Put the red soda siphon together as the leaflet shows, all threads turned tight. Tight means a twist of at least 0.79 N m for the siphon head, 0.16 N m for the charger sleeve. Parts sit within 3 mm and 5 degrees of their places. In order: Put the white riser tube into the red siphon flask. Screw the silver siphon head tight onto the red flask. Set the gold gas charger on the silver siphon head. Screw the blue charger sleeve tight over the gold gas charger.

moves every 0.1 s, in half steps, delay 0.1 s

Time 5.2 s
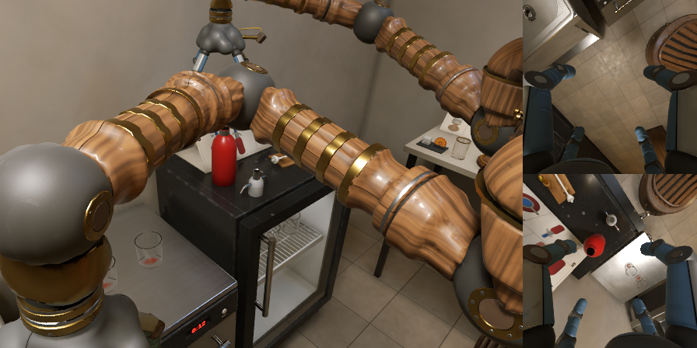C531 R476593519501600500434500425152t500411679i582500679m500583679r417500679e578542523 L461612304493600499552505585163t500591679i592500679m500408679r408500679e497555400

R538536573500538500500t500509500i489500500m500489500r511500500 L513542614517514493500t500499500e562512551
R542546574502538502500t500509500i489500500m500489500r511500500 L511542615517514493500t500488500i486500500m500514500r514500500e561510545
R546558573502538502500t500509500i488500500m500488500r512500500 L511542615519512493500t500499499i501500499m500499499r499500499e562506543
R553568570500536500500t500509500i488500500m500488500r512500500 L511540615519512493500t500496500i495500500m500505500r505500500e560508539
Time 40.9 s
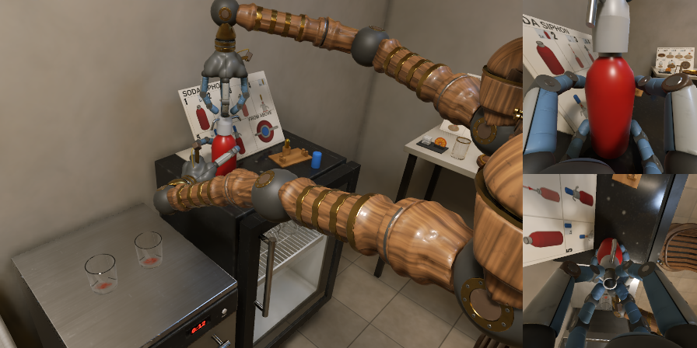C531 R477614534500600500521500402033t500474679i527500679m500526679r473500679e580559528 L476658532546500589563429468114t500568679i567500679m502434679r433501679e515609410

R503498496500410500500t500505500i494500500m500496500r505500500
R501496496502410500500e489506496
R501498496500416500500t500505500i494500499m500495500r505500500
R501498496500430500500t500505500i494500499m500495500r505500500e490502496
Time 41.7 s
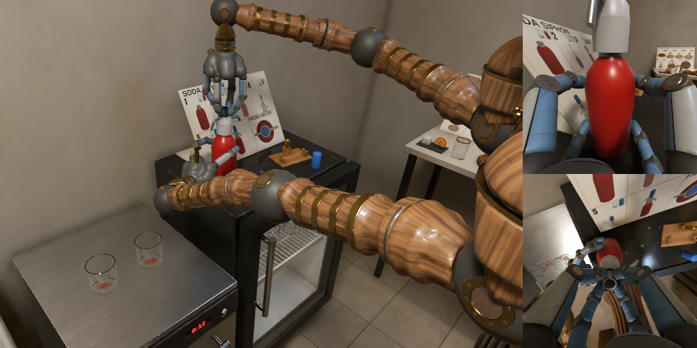C531 R477614534500600500595500470022t500479680i520501680m499521680r479499680e580560528 L476658532546500589563429468114t500568679i567500679m502434679r433501679e515609409

Rt500516491i478498487m501480487r521501487
R501498496500512500500r520501488
R503496496500534500500m501481489
R503496496500558500500t500514492r519500489e493496495
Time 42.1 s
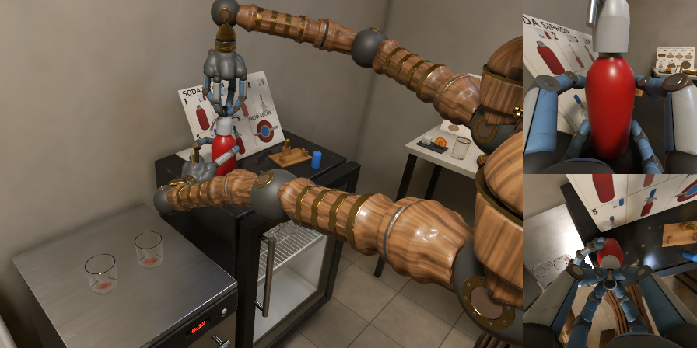C531 R477615534500600500594500467019t500480679i520501679m500519678r481500678e580560528 L476658532546500589563429468114t500568679i567500679m502434679r433501679e515609409

R503496496500580500500
R502496498500592498500i480501488m497481489r518497490
R502496498500596498500i479504488m494482489r517494490e491498494
R501496496500596500500
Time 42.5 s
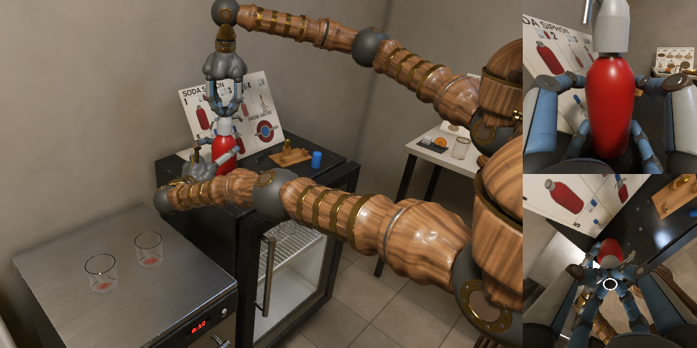C531 R477615534500600500563500422018t500481678i520497678m504519678r482504678e580560528 L476658532546500589563429468113t500568679i567500679m502434679r433501679e516609410

R503496496502596500500i479505488r517492490
R503496496500596500500e490500496
R502496498500596500500i479506488m494482490r517492490
R500496498500598500500e491498494
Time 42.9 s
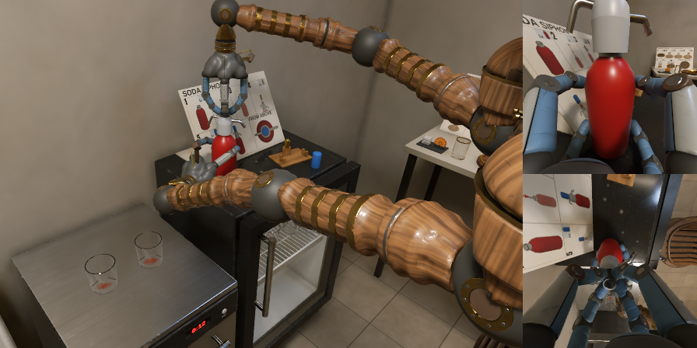C531 R477615534500600500496500400018t500481678i519498678m503519678r482502678e581559528 L476658532546500589563429467114t500568679i567500679m502434679r433501679e515609409

R501496496500598500500
R503496496500596500500i479506488m494482489r518491490e493494495
R503496496500596500500
R501496496500596500500e491496494
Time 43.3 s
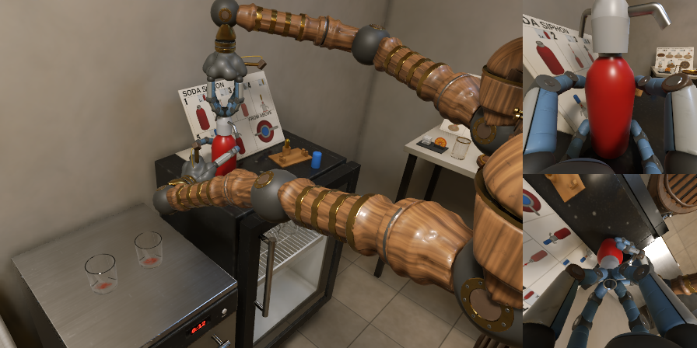C531 R477615534500600500437500422018t500481678i519499678m502519678r481502678e581557528 L476658532546500589563429468113t500568679i567500679m502434679r433501679e515609409

R500496498500596500500
R500496498500598500500e491498494
R501496496500598500500
R503496496500596500500e495494495
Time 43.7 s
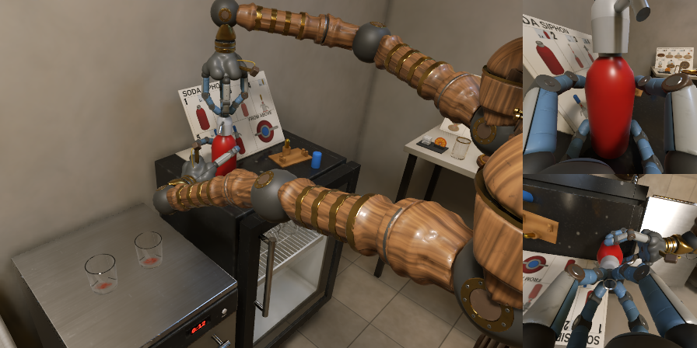C531 R477615534500600500400500493018t500481678i519500678m501519678r481500678e581556528 L476658532546500589563429468113t500568679i567500679m502434679r433501679e515609410

R502496498500596500500
R500496498500596500500
R501496496500596502500t501514493i480506488m495482490r519492489e492498497
R503496496502598502500
